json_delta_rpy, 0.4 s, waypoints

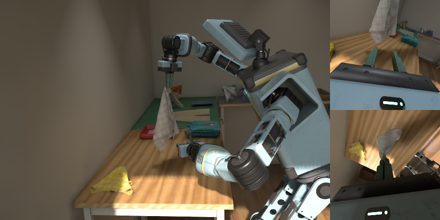R 519 -105 1197, 11 2 -99, -76 -64 -10, 2. L 447 54 948, 41 -90 -12, -91 -42 1, 40. Base. Camera 331 1433 1430, 13 -97 -22, -99 -12 -6

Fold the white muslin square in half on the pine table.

{"right": {"position": {"x": -0.2, "y": -0.1, "z": 0.3}, "grip": 0.00}, "left": {"position": {"x": 31.5, "y": -38.0, "z": 33.6}, "rotation": {"roll": 2.5, "pitch": 1.1, "yaw": -4.6}, "grip": 0.33}, "base": {"forward": 0.0, "left": -0.2, "turn_left": 0.0}}
